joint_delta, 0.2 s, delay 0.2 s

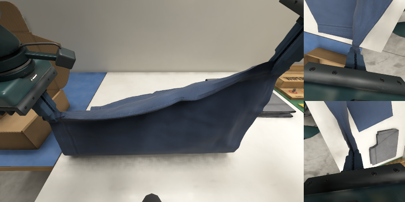R joints 153 53 -106 116 -55 98 -28, 336 -213 1092, 26 0 -97, 97 0 26, 2. L joints 145 58 -117 129 -64 87 -26, 340 222 971, 17 1 -99, -99 0 -17, 3. Torso joints 245. Base. Head 0 38. Camera 116 0 1186, 79 0 -61, 0 -100 0

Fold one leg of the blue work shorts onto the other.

R465477494455471489472501 L478485498464491496478498 E500501
